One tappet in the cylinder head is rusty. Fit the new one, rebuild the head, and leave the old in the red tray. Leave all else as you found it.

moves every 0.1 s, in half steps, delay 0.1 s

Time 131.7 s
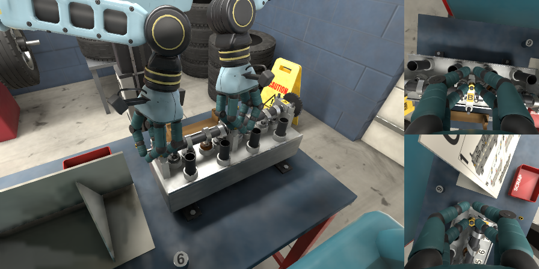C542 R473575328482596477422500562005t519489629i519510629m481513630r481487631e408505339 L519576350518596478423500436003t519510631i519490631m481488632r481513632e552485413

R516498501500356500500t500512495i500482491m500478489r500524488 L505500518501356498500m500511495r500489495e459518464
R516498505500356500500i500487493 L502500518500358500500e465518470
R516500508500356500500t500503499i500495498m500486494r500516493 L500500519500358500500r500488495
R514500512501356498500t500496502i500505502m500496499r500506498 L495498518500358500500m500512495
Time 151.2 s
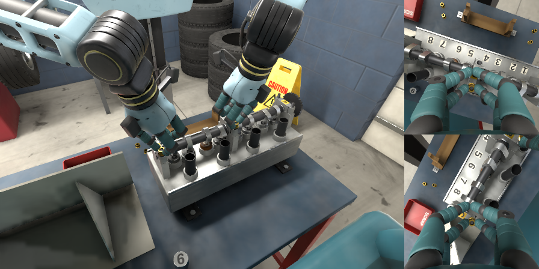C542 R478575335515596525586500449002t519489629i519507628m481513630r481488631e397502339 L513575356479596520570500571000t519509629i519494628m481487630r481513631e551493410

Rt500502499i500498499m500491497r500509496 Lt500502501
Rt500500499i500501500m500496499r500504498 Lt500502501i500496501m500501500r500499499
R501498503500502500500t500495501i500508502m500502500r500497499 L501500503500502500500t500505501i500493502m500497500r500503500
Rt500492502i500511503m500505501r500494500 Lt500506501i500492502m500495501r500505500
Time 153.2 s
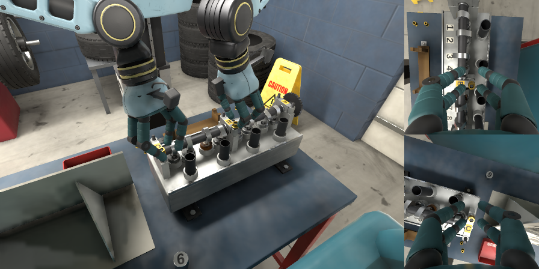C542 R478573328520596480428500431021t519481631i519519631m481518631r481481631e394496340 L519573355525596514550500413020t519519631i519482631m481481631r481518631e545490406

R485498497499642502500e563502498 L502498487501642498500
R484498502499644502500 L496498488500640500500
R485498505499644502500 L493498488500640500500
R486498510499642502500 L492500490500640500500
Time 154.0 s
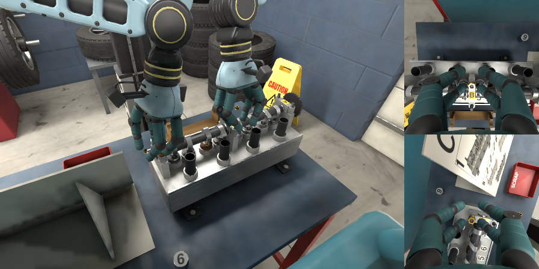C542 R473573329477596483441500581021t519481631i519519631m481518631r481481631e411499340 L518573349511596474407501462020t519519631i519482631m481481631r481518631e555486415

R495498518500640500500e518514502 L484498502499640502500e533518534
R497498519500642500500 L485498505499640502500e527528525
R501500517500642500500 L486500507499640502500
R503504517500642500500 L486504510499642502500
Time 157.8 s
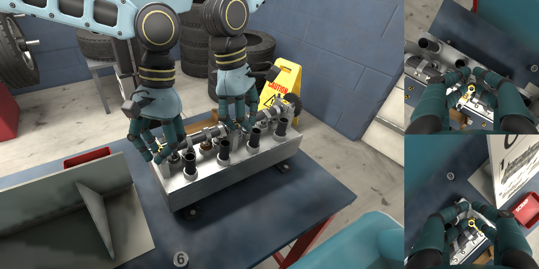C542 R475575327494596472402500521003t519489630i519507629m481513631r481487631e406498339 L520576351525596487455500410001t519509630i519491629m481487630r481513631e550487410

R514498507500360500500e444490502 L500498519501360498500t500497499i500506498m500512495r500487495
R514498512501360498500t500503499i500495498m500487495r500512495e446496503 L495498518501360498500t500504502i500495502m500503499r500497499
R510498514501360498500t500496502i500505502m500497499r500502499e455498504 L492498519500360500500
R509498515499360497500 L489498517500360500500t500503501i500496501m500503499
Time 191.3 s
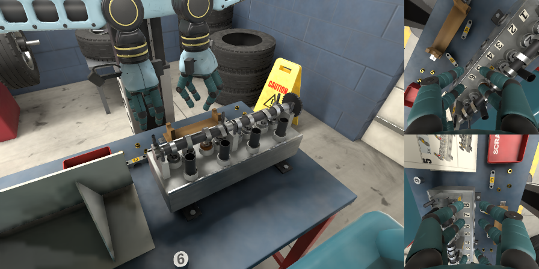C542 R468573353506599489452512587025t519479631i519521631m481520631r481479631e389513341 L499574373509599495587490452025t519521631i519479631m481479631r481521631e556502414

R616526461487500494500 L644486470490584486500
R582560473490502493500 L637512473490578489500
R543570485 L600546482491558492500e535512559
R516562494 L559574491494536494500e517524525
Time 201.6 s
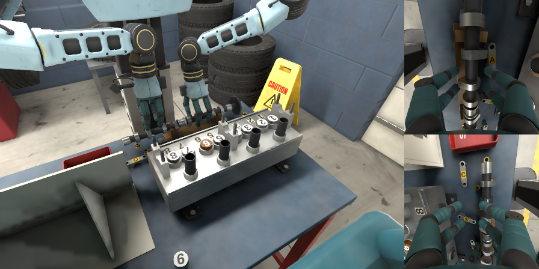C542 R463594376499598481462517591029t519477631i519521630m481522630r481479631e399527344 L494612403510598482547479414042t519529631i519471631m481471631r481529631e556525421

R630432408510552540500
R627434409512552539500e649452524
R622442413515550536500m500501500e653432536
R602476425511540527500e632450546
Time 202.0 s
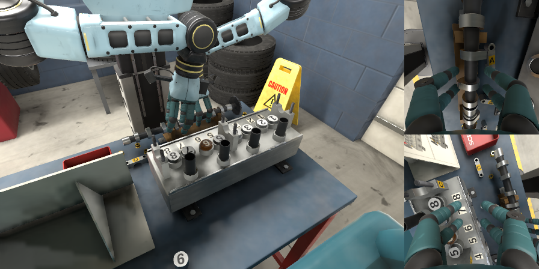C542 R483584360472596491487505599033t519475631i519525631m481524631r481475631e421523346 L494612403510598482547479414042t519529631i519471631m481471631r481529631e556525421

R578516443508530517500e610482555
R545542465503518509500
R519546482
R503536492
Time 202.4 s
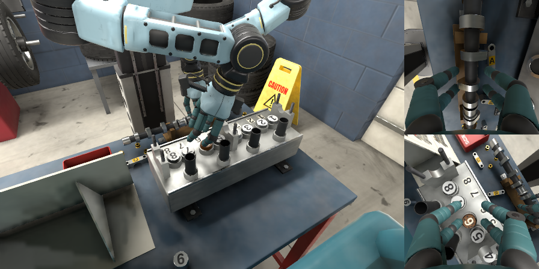C542 R495585352460592503504498600033t519475631i519525631m481525631r481475631e441517354 L494612403510598482547479414042t519529631i519471631m481471631r481529631e556525421

R497524498
R496514499
hold
hold
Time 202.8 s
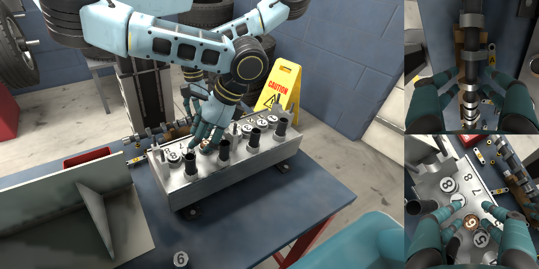C542 R495589351461592503505499600033t519475631i519525631m481525631r481475631e443519356 L494612403510598482547479414042t519529631i519471631m481471631r481529631e556525421

hold
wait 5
R496498502
hold
hold
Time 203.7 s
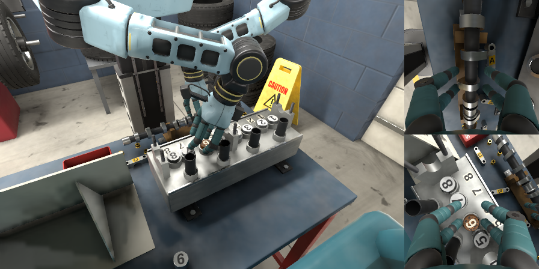C542 R495589351461592502505500600033t519475631i519525631m481525631r481475631e443519356 L494612403510598482547479414042t519529631i519471631m481471631r481529631e556525421

R497498501
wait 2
R499500502t500506500i500495500m500495500r500505500
hold
Ri500495500m500495500r500505500
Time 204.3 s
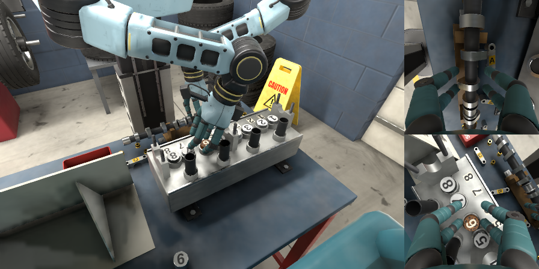C542 R495589351461592502505500600029t519478631i519523631m481523631r481477631e443519355 L494612403510598482547479414042t519529631i519471631m481471631r481529631e556525421

R499500502t500502499i500496499m500496499r500504499
Rt500505498i500492497m500491497r500510497
Rt500508497i500488495m500486495r500515495
Rt500508497i500488495m500485494r500516494
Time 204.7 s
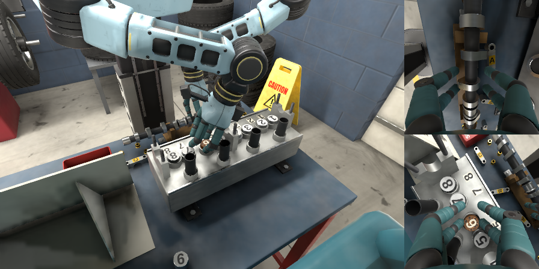C542 R495590351461592502505500600017t519483630i519516630m481520631r481479631e443519356 L494612403510598482547479414042t519529631i519471631m481471631r481529631e556525421

R499496502t500505498i500492497m500485495
R499492502t500494503i500509504m500498501r500503500
R497488501i500511505
R497482501r500504500
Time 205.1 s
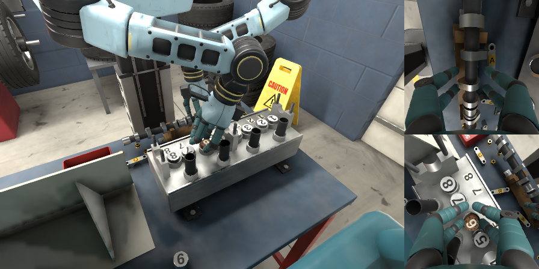C542 R495589351461592502505500600009t519486630i519511628m481521631r481479631e443519356 L494612403510598482547479414042t519529631i519471631m481471631r481529631e556525421

R496478502
R496476502t500499500m500495499r500505500
R496478502r500505499
R499482502m500494498r500506499
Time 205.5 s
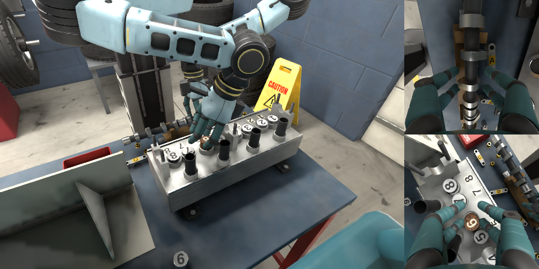C542 R495586351461592502505500600020t519482631i519518631m481521632r481479632e442518355 L494612403510598482547479414042t519529631i519471631m481471631r481529631e556525421

R499484502m500494498
Rm500493498r500507498
Rm500493498
Rr500508498
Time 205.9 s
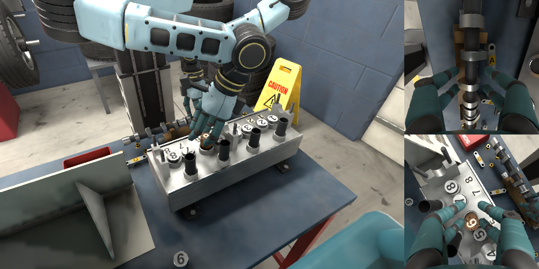C542 R495584351461592502505500600021t519482631i519518631m481521632r481479632e442517354 L494612403510598482547479414042t519529631i519471631m481471631r481529631e556525421

Rm500492498
Rm500492497r500509497
Rm500491497
R493484500
R487458501r500509497
R463436502m500490497r500510497e461456465
R426428504500498500500e432430446
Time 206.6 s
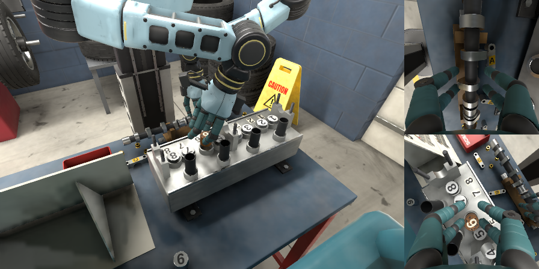C542 R495581351461592502505500600021t519482631i519518631m481521632r481480632e441516353 L494612403510598482547479414042t519529631i519471631m481471631r481529631e556525421

R388428503m500489496r500510496e400430437
R361432504r500511496e372450440
R349450504502498501500
R346480504m500488496
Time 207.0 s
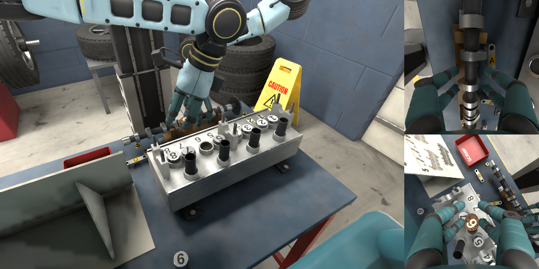C542 R481570351462592501503501600021t519482631i519518631m481520631r481480631e426506344 L494612403510598481547479414042t519529631i519471631m481471631r481529631e556525421

R348520506502498504500r500512496
R355556505502498504500
R361580507m500487496
R366592508r500513496
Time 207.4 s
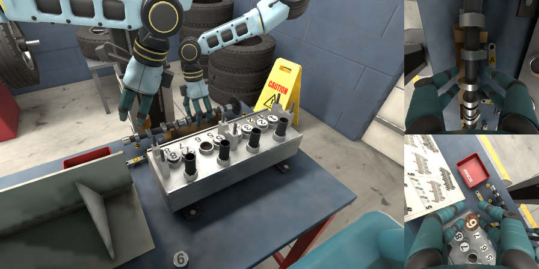C542 R459569352462593500502501600021t519482631i519518631m481520631r481480631e403505339 L494612403510598482547479414042t519529631i519471631m481471631r481529631e556525421

R367596506501498503500
R367598506m500486496
R370598508502496501500
R376600507r500514495
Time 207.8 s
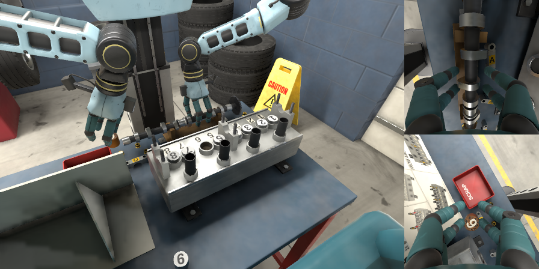C542 R435587352461592500501500600021t519482631i519518631m481520631r481480631e385510342 L494612403510598482547479414042t519529631i519471631m481471631r481529631e556525421

R395600507m500485495
R425600506r500515495
R455590504
R481572504e513524499
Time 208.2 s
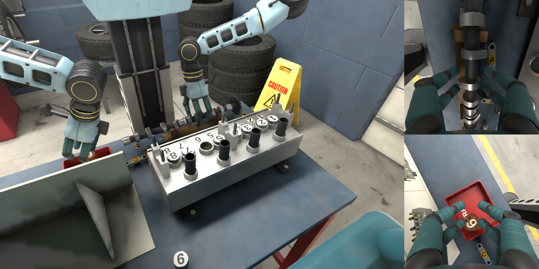C542 R417603353461592501500499600021t519482631i519518631m481520631r481480631e372514347 L494612403510598482547479414042t519529631i519471631m481471631r481529631e556525421

R493548503m500484495
R499524502r500516495
hold
R501502503m500483494r500516494
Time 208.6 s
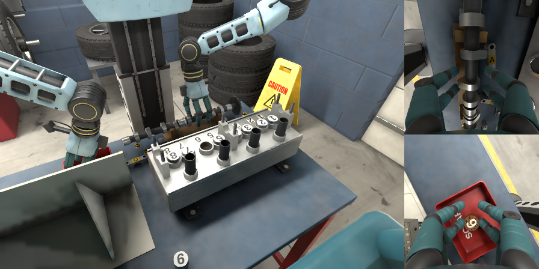C542 R414613353461592501500499600021t519482631i519518631m481520632r481480631e374518347 L494612403510598482547479414042t519529631i519471631m481471631r481529631e556525421

R501500503r500517494
hold
Rt500494500i500506500m500489495r500511495
Rt500487500i500513500m500497497r500503497
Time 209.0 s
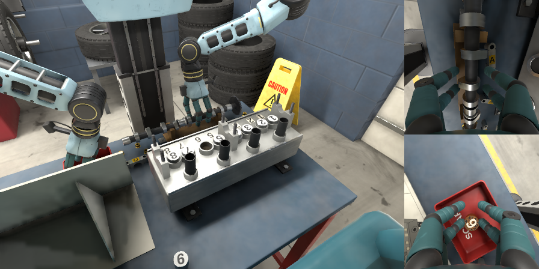C542 R414614353461592501500499600021t519481631i519518631m481520631r481480631e374518347 L494612403510598482547479414042t519529631i519471631m481471631r481529631e556525421

Rm500499497r500501497
Rm500501498r500500498
Rm500502499r500498499
Rm500503499r500497499
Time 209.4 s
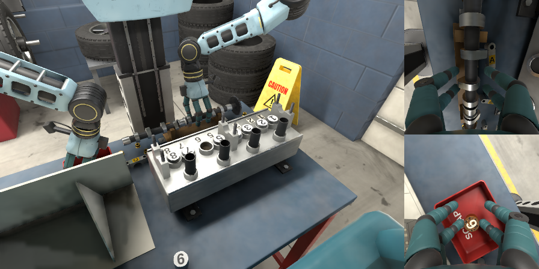C542 R414614353461592501500499600045t519469631i519530631m481522629r481478629e374518347 L494612403510598482547479414042t519529631i519471631m481471631r481529631e556525421

Rm500504500r500496500
Rm500507502r500493502
Rm500507502r500493502
hold
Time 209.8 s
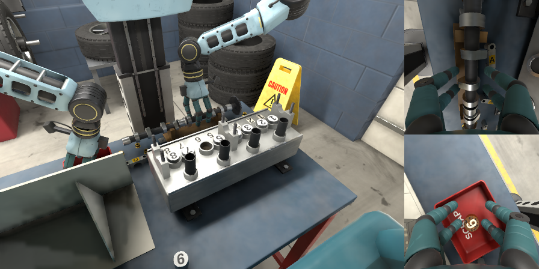C542 R414614353461592501500499600046t519469631i519531631m481527630r481473630e374518347 L494612403510598482547479414042t519529631i519471631m481471631r481529631e556525421

hold
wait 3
R503500502
hold
hold
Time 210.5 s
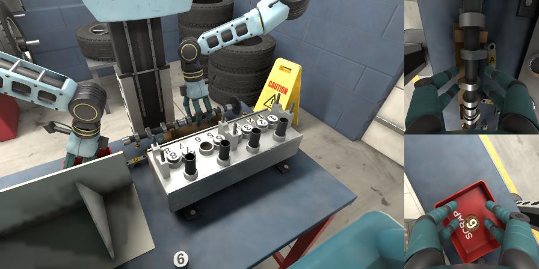C542 R414614353461592501500499600047t519469631i519531631m481531631r481469631e374518347 L494612403510598482547479414042t519529631i519471631m481471631r481529631e556525421

R501498503
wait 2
R504470501500498500500t500502500i500497500m500497500r500503500 L499470502
R513442494t500506499i500491499m500491499r500509499 L503440502
R534410481500494500500t500502500i500497500m500497500r500503500 L520408494e532436509
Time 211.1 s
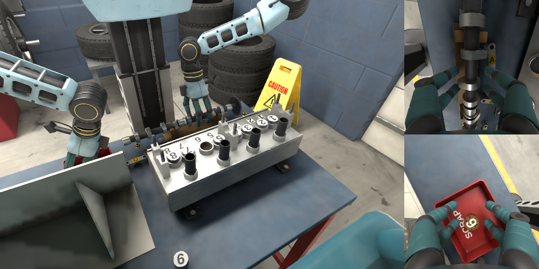C542 R415613353461592500500499600046t519469631i519531631m481530631r481470631e374518347 L494611403510598482547479414042t519529631i519471631m481471631r481529631e557525421

R555394467499490502500t500507499i500490498m500491499r500509499 L545392489e548416529
R575384456499486502500t500500501i500501500m500502500r500498500 L579394478
R589380448499484502500 L608404470
R596376446500482500500t500498500i500504501m500504501r500496501 L626408465
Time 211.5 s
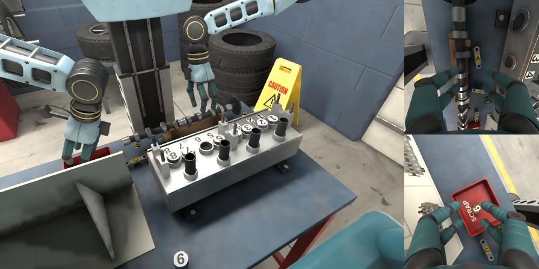C542 R420600349461592499496500600033t519474631i519524630m481524630r481476630e375512345 L498597402510598481547479414042t519529631i519471631m481471631r481529631e564513426

R597374444500482500500 L627406466
R597374444500482500500e573448476 L616396469501500498500
R597376444500482500500 L600390472
R597376444500482500500 L580398476
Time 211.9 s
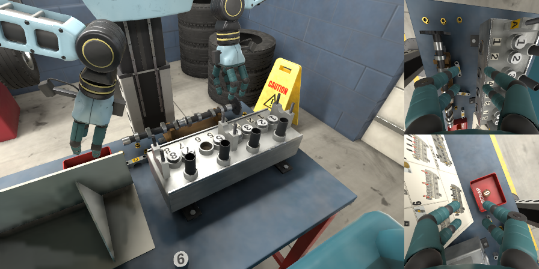C542 R437577339462592495485500599038t519473631i519527631m481527631r481473631e385505341 L520580395510598482547479414042t519529631i519471631m481470631r481529631e574500446

R596378441500484500500e592434491 L563414481
R598388442500484500500e595430498 L538442489
R598402442498484499500e601424506
R591430445498486499500 L507488500
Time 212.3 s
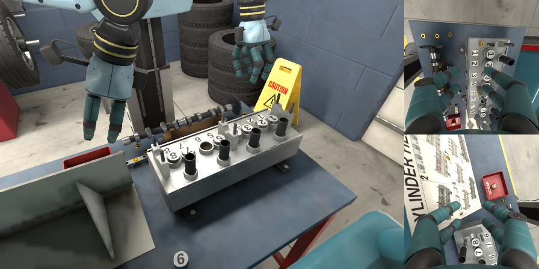C542 R451560330462592492477499597038t519473631i519527631m481527631r481472631e399495339 L530567392510598482547479414042t519529631i519471631m481470631r481529631e575494457

R580458452498488499500
R552480467
hold
hold
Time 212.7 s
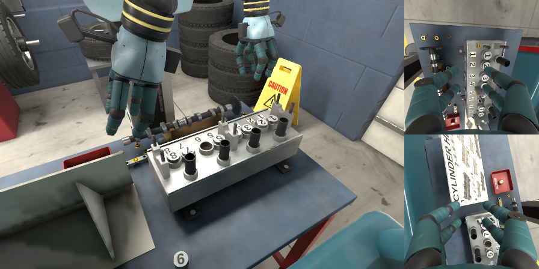C542 R467549321462592490470498595038t519473631i519527631m481527631r481472631e413489341 L532564392510598482547479414042t519529631i519471631m481470631r481529631e575494458

hold
R497500501
hold
hold
